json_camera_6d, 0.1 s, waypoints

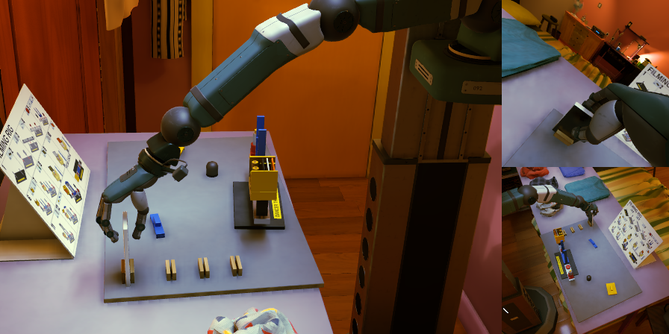R -244 128 1404, -1 94 34, -99 5 -16, 26, tips 15 26 125, 24 67 125, 6 67 125. Base. Camera 885, 4 -89 -46
{"arm": {"position": [-0.244, 0.128, 1.404], "rotation": [0.165, 0.338, -0.927, -0.986, 0.046, -0.159], "gripper": 0.026, "thumb": [0.015, 0.026, 0.125], "index": [0.024, 0.067, 0.125], "middle": [0.006, 0.067, 0.125]}, "base": [0.000, 0.000, 0.000]}

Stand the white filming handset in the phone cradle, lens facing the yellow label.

{"arm": {"position": [-0.244, 0.132, 1.406], "rotation": [0.159, 0.335, -0.929, -0.987, 0.038, -0.155], "gripper": 0.026, "thumb": [0.015, 0.026, 0.125], "index": [0.024, 0.067, 0.126], "middle": [0.006, 0.067, 0.125]}, "base": [0.000, 0.000, 0.000]}
